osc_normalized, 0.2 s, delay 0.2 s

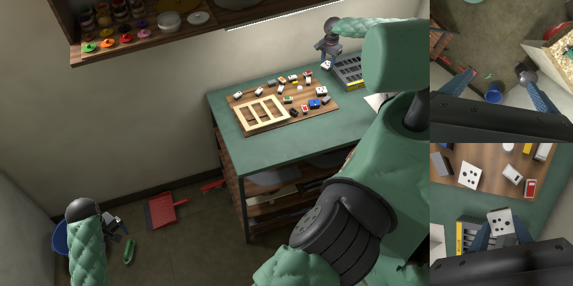R 610 -844 943, 1 1 -100, 99 -15 0, 45. L 649 498 1094, 0 0 -100, 0 100 0, 110. Base. Camera 17 539 2076, 49 -43 -76, -76 -64 -12

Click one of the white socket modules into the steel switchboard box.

[-0.036, -0.258, -0.035, 0.003, -0.006, -0.236, 0.36, 0.000, 0.000, 0.000, 0.000, 0.000, 0.000, -1.00, 0.000, 0.000, 0.000]
